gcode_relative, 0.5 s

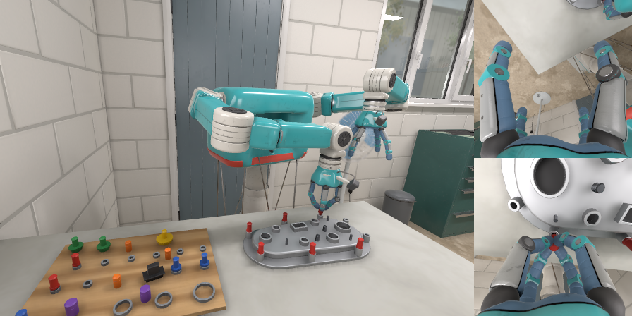R 414 -51 938, -3 2 -100, -78 -62 1, 6, tips 0 -8 123, 10 0 122, 0 12 123, -10 0 123. L 412 122 1092, 0 0 -100, 0 -100 0, 126, tips 0 73 123, 73 0 123, 0 -73 123, -73 0 123. Base. Camera 812 -593 1253, -83 49 -27, 50 86 4

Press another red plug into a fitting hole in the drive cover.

T1 G91 G1 X-1.1 Y-2.3 Z-16.0 A0.0 B0.0 C0.0 S0.0
T1 M100 (thumb) -1.0 6.1 -4.3
T1 M100 (index) -7.2 0.0 -7.4
T1 M100 (middle) 0.0 -7.1 -8.2
T1 M100 (ring) 7.3 -1.0 -8.3
